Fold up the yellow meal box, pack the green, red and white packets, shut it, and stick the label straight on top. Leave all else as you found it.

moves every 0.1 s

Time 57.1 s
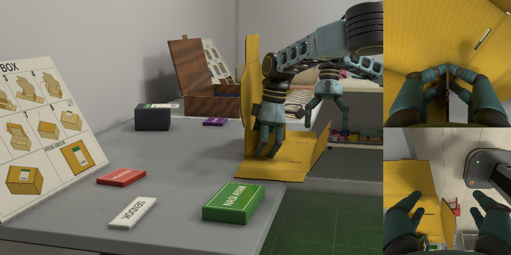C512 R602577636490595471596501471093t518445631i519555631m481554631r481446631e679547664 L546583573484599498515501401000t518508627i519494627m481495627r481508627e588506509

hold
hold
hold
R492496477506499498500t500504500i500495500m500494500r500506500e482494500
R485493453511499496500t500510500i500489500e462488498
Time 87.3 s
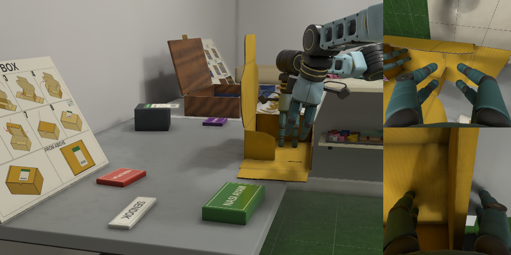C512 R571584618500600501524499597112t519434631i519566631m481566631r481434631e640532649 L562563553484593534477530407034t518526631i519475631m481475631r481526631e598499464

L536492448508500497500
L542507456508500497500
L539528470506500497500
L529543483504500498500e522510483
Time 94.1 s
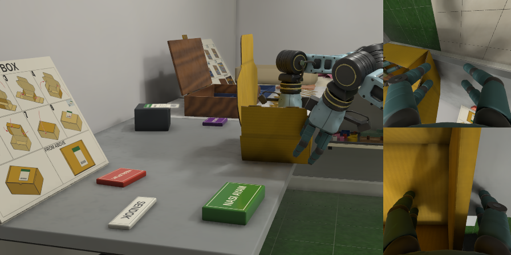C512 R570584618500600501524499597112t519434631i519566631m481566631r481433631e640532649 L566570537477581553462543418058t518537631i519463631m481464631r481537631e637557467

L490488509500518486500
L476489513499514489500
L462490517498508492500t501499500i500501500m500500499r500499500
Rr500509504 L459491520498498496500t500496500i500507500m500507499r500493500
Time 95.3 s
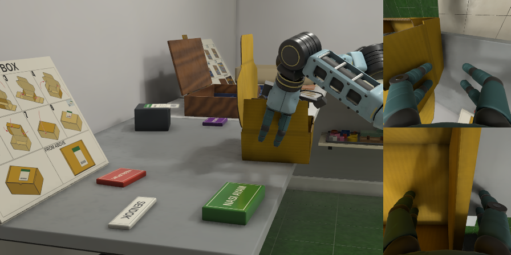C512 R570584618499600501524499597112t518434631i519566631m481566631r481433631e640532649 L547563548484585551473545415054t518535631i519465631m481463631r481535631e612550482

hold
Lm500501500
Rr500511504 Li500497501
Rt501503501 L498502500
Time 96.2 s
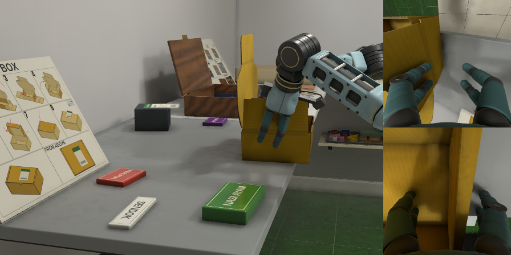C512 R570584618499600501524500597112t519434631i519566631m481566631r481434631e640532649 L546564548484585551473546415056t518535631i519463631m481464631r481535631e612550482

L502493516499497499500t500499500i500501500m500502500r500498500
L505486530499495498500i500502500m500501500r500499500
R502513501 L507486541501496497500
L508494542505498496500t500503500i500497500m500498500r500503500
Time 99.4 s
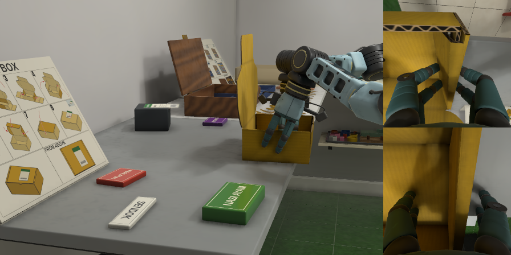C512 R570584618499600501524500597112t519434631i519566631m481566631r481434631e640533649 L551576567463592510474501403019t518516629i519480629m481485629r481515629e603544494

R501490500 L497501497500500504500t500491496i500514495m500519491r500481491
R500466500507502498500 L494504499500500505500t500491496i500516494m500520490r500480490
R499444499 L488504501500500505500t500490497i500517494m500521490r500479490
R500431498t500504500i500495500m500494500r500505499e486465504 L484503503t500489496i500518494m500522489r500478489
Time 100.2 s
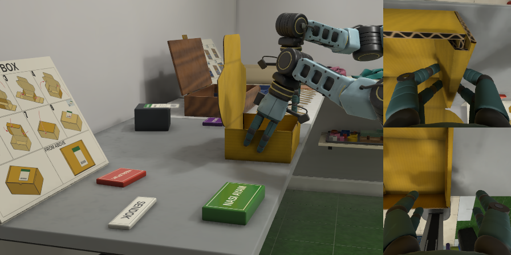C512 R569557618501600507526493596104t519440631i519561631m481559631r481443632e634516651 L538577570460591512472500404017t518515628i519482628m481485629r481515629e599540500

R472485508t500508501i500488502m500487502r500511501 L450503515500502502500
Rt500503501i500496501m500496501r500503501 L460504511501501503500
Rt500507501i500490502m500490501r500509501 L476506506501501507500
Rt500497499i500503499m500505499r500494499 L489509503500500511500t500486494m500526485r500473484e501501498
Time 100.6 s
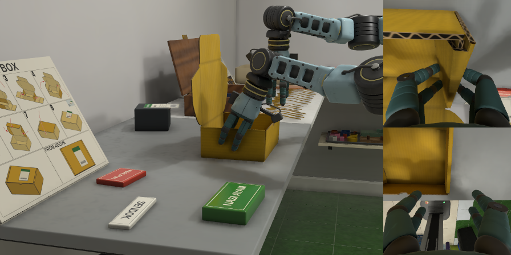C512 R562554620502600507526493596091t519446632i519553632m481552632r481448632e630510647 L524577574459590513470500404017t518515628i519482628m481486629r481515629e595533508

R500500500t500497499 L498512501500500514500e502505488
L501516500499500516500e503507485
Ri500503499m500504499r500497499 L502520500497501517500t500485494i500524490m500525486r500473485e504508487
L503522500495502517500e503507490
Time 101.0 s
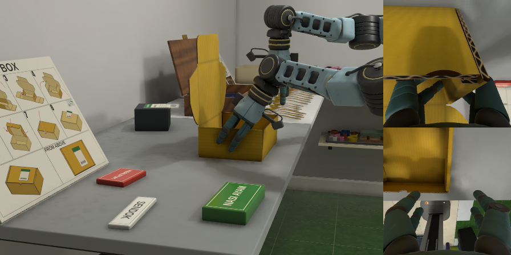C512 R562553620501600507526493596097t519443631i519556631m481556632r481443631e630510647 L523577575445583512471495405018t518515628i519481627m481487628r481516630e595534505

L503522500495501513500e503505494
L502521499497501508500t500488495i500519494m500518491r500478489
Lt500495499i500506499m500505498r500491497
L500518498t500500499i500499501m500497501r500499500
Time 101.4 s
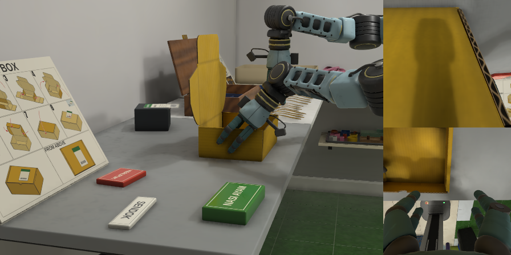C512 R562554620501600507526493596098t519443631i519557631m481557631r481443631e630510647 L524578576436576511471489405021t518518629i519480627m481490627r481520631e595534503

L499513497500500498500t500501499i500497500m500494501r500500499
L498502497503500494500t500501499
L498491497503499491500i500501500r500499499
L497478497503499488500
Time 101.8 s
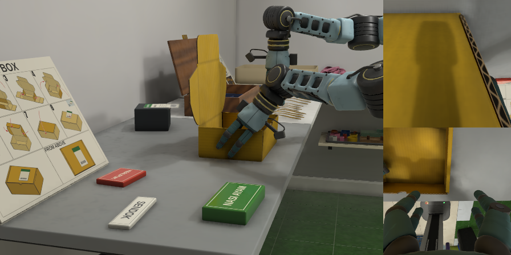C512 R562554620502600507526493596098t519443631i519557631m481557631r481443631e630510647 L523581575441580512470493405028t518520628i519476627m481483628r481521630e595534502

L498468499502499487500m500501500
L499465499502500487500t500499500i500503500
L501474500501500490500t500498500
Lm500503499
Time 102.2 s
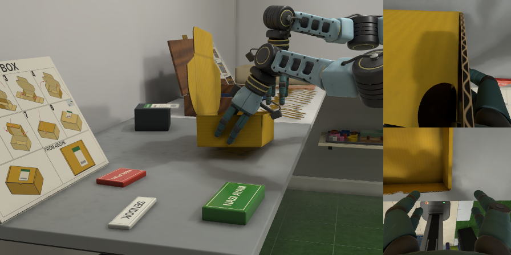C512 R562554620502600507526493596098t519443631i519557631m481557631r481443631e630510647 L523571575452587514470499405028t518521629i519477628m481482629r481521630e593529504

Lt500497500i500502499
Li500502499m500504499
L501499500t501496500
Lt501496499i500502499m500504499
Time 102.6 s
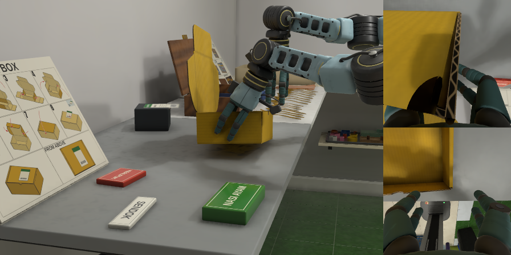C512 R562554620502600507526493596098t519443631i519557631m481557631r481443631e630510647 L522570575454588514470500405026t518520629i519478627m481482629r481521630e592528505

Lm500504499
Lt500497499
R502499500 L503498499m500504499
R503499500 Lt499498499
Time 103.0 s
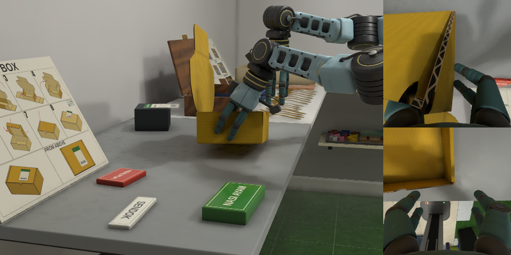C512 R562554620502600507526493596098t519443631i519557631m481557631r481443631e630510647 L523570575454588514470500405025t519519629i519477627m481483629r481521630e592528505

hold
Lm500504498
hold
hold
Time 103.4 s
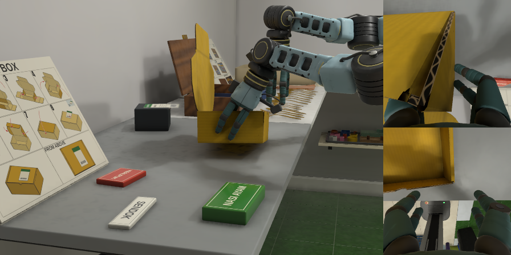C512 R562554620502600507526493596098t519443631i519557631m481557631r481443631e631510647 L523569575454588514470500405025t518519629i519478627m481484629r481521630e592528504

L501511499
L501522500t500502502i500497504m500498502r500500501
L501528500500500499500t501500502i500502503m500501501r500495500
L501526500t501495500i500509500m500508499r500488497
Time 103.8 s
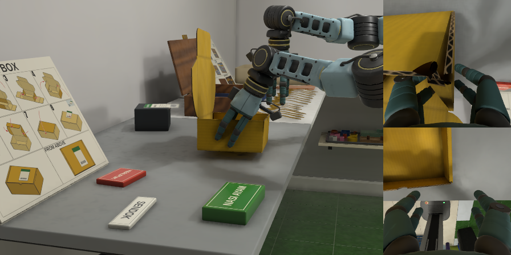C512 R562554620502600507526493596098t519443631i519557631m481557631r481443631e631510647 L523574575454588514470500404028t518520630i519476629m481483629r481522631e593530505

L501519500499500498500t500487495i500522493m500519492r500477490
L502511499499500498500t500482491i500530486m500528485r500468483
L501505499t500483492i500529486
Li500528487
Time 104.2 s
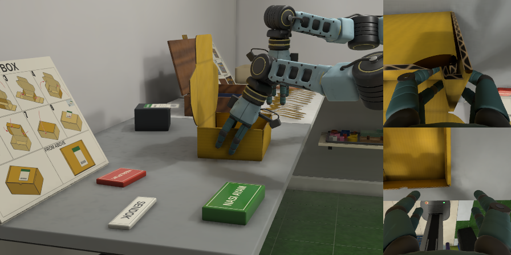C512 R562553620501600507526493596098t519443631i519557631m481557631r481443631e631510647 L523579574456589513471500404016t519515628i519483628m481489627r481517630e594531506

Lt500486494i500523489m500522488
Lt500487495i500519491m500522488r500473486
L501501500
hold
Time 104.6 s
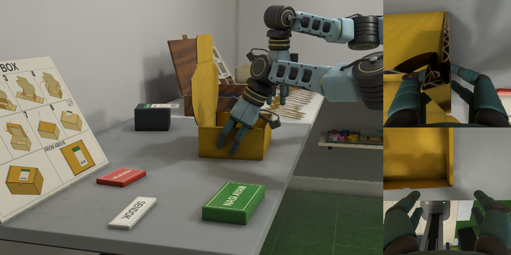C512 R562554620502600507526493596098t519443631i519557631m481557631r481443631e631510647 L523580574456589513471500404003t519510627i519490627m481492627r481512628e594531506

Lm500523487r500473485
hold
hold
L501500500500500500500
hold
Li500520488m500523486
hold
L501499500
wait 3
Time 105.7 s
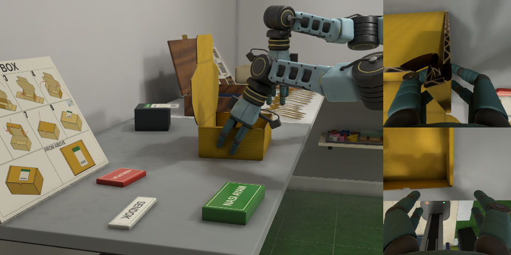C512 R562554620502600507526493596098t519443631i519557631m481557631r481443631e631510647 L523579574456589513471499404003t519510627i519490627m481492627r481512629e594531506

hold
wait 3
L501501500500499503500
L501502501499497507500t500493497i500513494m500517491r500480490
L501503501499496511500t500494498i500511495m500515492r500482491
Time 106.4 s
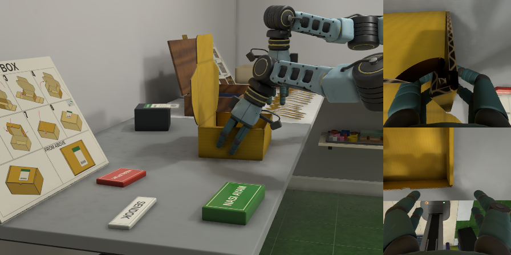C512 R562554620502600507526493596098t519443631i519557631m481557631r481443631e631510647 L523579575452587512473498404004t519511627i519491627m481492627r481512629e594531506

L501504501499495513500t500491497i500514493m500519490r500479489
L502508501497497515500t500489495i500516491m500522487r500475486
L503511501495499515500t500486494i500519490m500524485r500473484
L503511501495500512500i500518491
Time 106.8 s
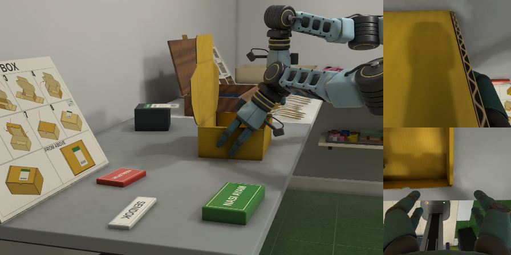C512 R562553620501600507526493596098t519443631i519557631m481557631r481443631e631510647 L523580575439579507477490403003t519511628i519492625m481493627r481513629e595533505

Li500517492r500472483
Li500518491m500522486
L501510499
hold
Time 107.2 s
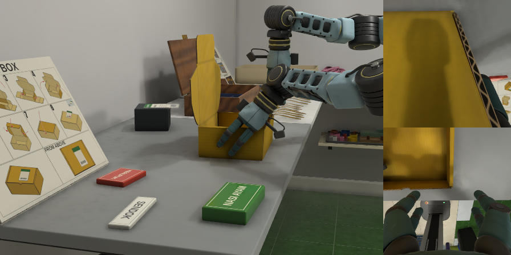C512 R562554620501600507526493596098t519443631i519557631m481557631r481443631e631510647 L523580575437577505477487403003t519511628i519492625m481493627r481513630e595534506

hold
hold
L501511499501501504500
L502512499502501507500
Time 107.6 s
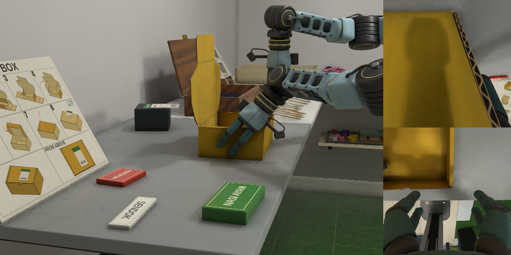C512 R562554620501600507526493596098t519443631i519557631m481557631r481443631e631510647 L523580575436576505477487403003t519511628i519492625m481494627r481513630e596534506

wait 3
L501511498
hold
hold
L501509498t500493497i500509496m500511494r500485493
L501507498t500501500i500501500m500501500r500501500
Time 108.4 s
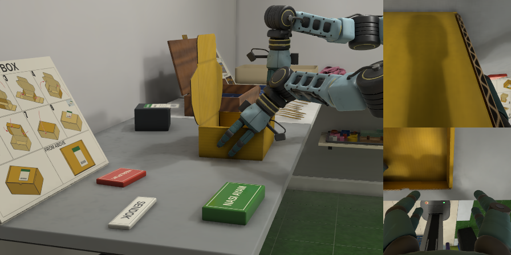C512 R562554620501600507526493596098t519443631i519557631m481557631r481443631e631510647 L523581576433574506478487403003t519512628i519492625m481493627r481514630e596535505

L500502499503503497500t500502500i500498500m500498500r500502500
L499495500504504492500t500503500i500496500m500496500r500503500
L498485500505504488500t500511501i500487503m500484502r500511500
L498474501504502487500t500519502i500479505m500474503r500517501
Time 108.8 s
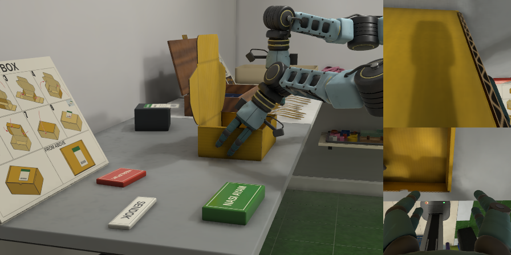C512 R562554620502600507526493596098t519443631i519557631m481557631r481443631e631510647 L523580576440579509474492404013t519517629i519488626m481488628r481518630e595534504

L499468500503501486500i500482505m500479503r500514501
L499468500503500487500t500509502i500488503m500488502
L499477500502500490500t500502501i500494501
L500487500m500498500
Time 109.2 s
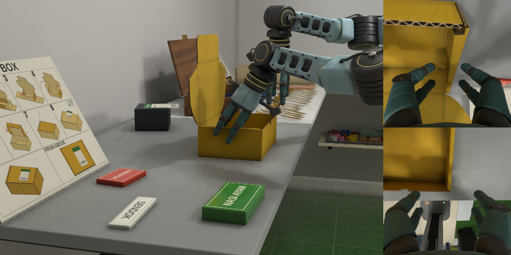C512 R562554620502600507526493596098t519443631i519557631m481557631r481443631e631510647 L522570576453587513473499404047t519533631i519470631m481469631r481532631e593528506

Li500498500m500499500
hold
hold
hold
R516500513 L503482496499502500500t500503500i500496501m500496500r500504500
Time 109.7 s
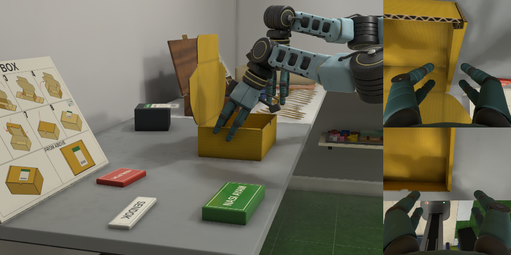C512 R562554620502600507526493596098t519443631i519557631m481557631r481443631e631510647 L522569576454588513473500404047t519532631i519469631m481468631r481532631e592527506

R531500527 L506466491499504499500t500506500i500493501m500494500r500506500
R543500538 L513463479497509499500t500506500i500493500m500493500r500507500
R548500542 L521472468495515498500t500505500i500495500
R549501543 L526484457494519497500t500505500i500494500m500494500r500506500
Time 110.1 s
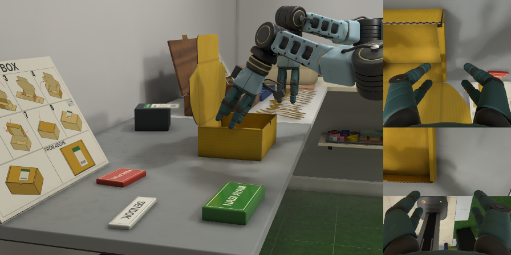C512 R573554630500600507526493596098t519443631i519557631m481557631r481443631e640512660 L525559571455588514465498406060t519538631i519462631m481462631r481538631e591525499

R549501542 L528491450493522496500t500505500i500494500m500494500r500506500
R548501542 L529495448493523495500t500506500i500493500m500494500r500507500
R548501543 L530497447492524495500t500505500i500494500m500494500r500506500
R549501544 L531498448492523495500t500506500i500494500m500494500r500506500
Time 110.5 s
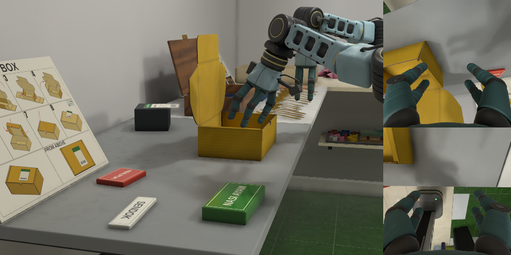C512 R588554644500600507526493596098t519443631i519557631m481557631r481443631e656513673 L535557555463591518443493418073t519545631i519455631m481455631r481545631e594525481

R549501543 L531499448492523495500t500506500i500494500m500494500r500506500
R549500543 L531500448492523495500t500506500i500494500m500494500r500506500
R546500540 L531500447492524495500t500506500i500494500m500494500r500506500
R533500529 L531500447492524495500t500505500i500494500m500494500r500506500
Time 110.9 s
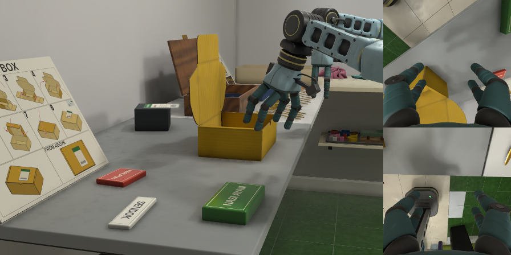C512 R604554659501600507526493596098t519443631i519557631m481557631r481443631e675510681 L545557538472594518423489437087t518552631i519449631m481449631r481551631e601522465

R519500516 L531500447492524495500t500505500i500495500m500494500r500506500
L530500448492524495500m500496500
L530500448493524495500
L531500448493523495500
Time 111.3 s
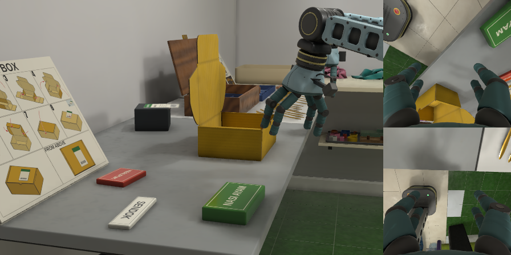C512 R608555663501600507526493596098t519443631i519557631m481557631r481443631e680509682 L555557521481597517409489460096t518557631i519444631m481443631r481557631e611516452

L531499448492523496500
L532499449492523496500
L531499449492524495500
L531499449492524495500
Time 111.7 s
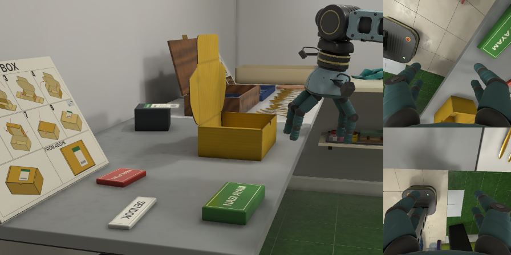C512 R608554663502600507526493596098t519443631i519557631m481557631r481443631e680509682 L565557504488599512401490486097t518557631i519444631m481443631r481557631e623506441

L531499448492524495500
L531499448492523495500
L531499448493523495500
L531499449493523495500e539468493
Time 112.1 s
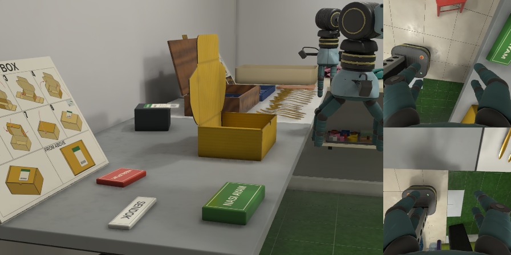C512 R608554663502600507526493596098t519443631i519557631m481557631r481443631e680509682 L574557490495600507401494510097t518557631i519444631m481443631r481557631e636494436

L530499452493522496500e537472496
L522499465495516497500
hold
hold
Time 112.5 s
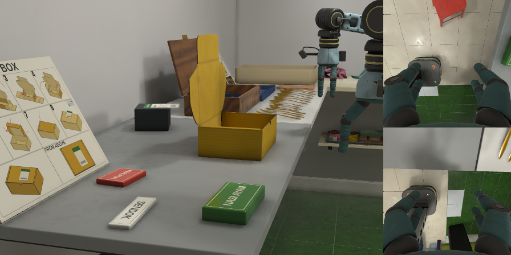C512 R608554663502600507526493596098t519443631i519557631m481557631r481443631e680509682 L583556475500600501406500533097t518557631i519444631m481443631r481557631e647486435

hold
hold
hold
B502500500
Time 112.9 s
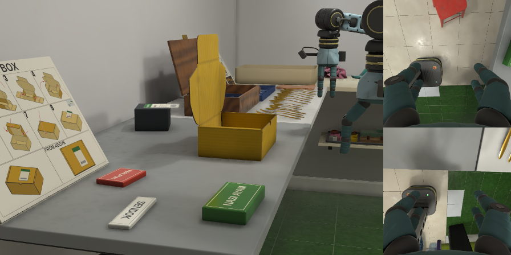C512 R608555663502600507526493596098t519443631i519557631m481557631r481443631e680509682 L583557474500600500406500534097t518557631i519444631m481443631r481557631e647486435

B510502500
B521504500
B531505500
B540507500
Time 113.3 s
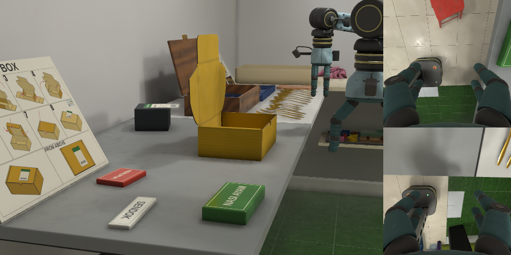C512 R601554664501600507526493596098t519443631i519557631m481557631r481443631e672509683 L576556475500600500406500534097t518557631i519444631m481443631r481557631e639486436

B548509500
B553509500
B556509500
L501500500 B557510500
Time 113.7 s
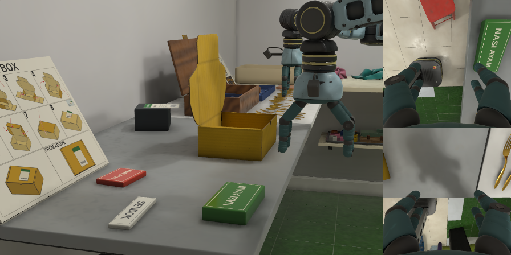C512 R578554666502600507526493596098t519443631i519557631m481557631r481443631e649509686 L553557478501600500406500534097t518557631i519444631m481443631r481557631e616486439

B556510500
B552509501
B546508501
B538507500
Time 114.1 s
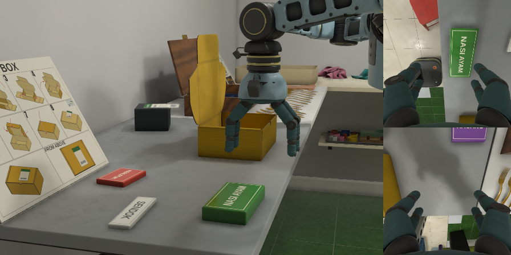C512 R554555669502600507526493596098t519443631i519557631m481557631r481443631e627509689 L530557481501600500406501533097t518557631i519444631m481443631r481557631e594486442

B530505500
B519503500
B509501500
hold
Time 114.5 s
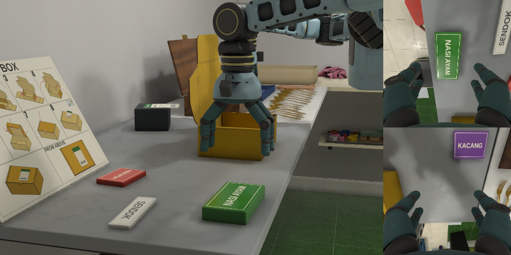C512 R545555670502600507526493596098t519443631i519557631m481557631r481443631e618509690 L520557482501600500406501533097t518557631i519444631m481443631r481557631e585486443

hold
hold
hold
hold
